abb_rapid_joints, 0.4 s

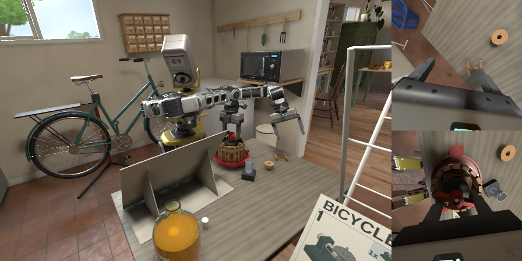R joints 103 -3 -88 92 -77 91 -16, 330 103 155, 1 0 -100, 93 36 1, 65. L joints 93 70 -82 112 -106 86 -13, 477 342 154, 40 12 -91, -73 -56 -39, 100. Torso joints 273. Base. Camera 1083 -423 570, -84 37 -39, 43 90 -6
T_ROB_R: MoveAbsJ [103.1,-3.2,-87.7,92.1,-77.2,91.0,-15.6], vmax, fine, tool0;
T_ROB_R: g_MoveTo 64.9;
T_ROB_L: MoveAbsJ [92.6,69.9,-81.9,111.9,-106.2,86.2,-12.8], vmax, fine, tool0;
T_ROB_L: g_MoveTo 100.2;
Set_torso [272.6];
Set_base [0.0,0.0,0.0];

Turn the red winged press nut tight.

T_ROB_R: MoveAbsJ [103.4,-3.2,-88.0,92.1,-76.9,90.8,-10.9], vmax, fine, tool0;
T_ROB_R: g_MoveTo 64.5;
